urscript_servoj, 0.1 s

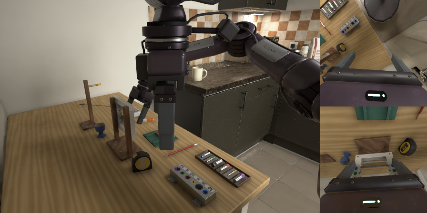R joints -40 123 14 69 -34 47 76, 591 -511 939, 39 31 -87, -62 78 0, 110. L joints 150 -11 -118 71 -77 68 164, 436 -84 1129, 0 0 -100, 0 100 0, 110. Torso joints 626. Camera 431 204 1275, 5 -92 -38, -100 -5 -2
servoj([-0.6922, 2.1450, 0.2477, 1.2092, -0.5985, 0.8219, 1.3299]) # right
rq_move(0) # right
servoj([2.6126, -0.1927, -2.0598, 1.2372, -1.3415, 1.1817, 2.8672]) # left
rq_move(0) # left
set_torso([0.626])

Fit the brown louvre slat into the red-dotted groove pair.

servoj([-0.6555, 2.1308, 0.2074, 1.2138, -0.6169, 0.8405, 1.2927]) # right
